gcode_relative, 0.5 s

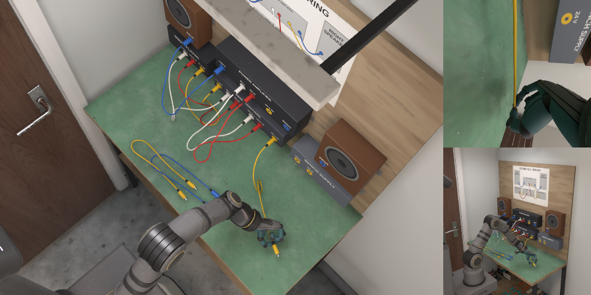R 499 -117 41, -27 -63 -73, 92 -40 0, 1, tips 15 28 91, 18 47 92, 6 38 53. Base. Camera 158 -264 1593, 26 29 -92, 74 -67 0

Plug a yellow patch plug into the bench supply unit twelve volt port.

G91 G1 X13.3 Y11.4 Z9.1 A-1.1 B-2.0 C15.9 S0.3
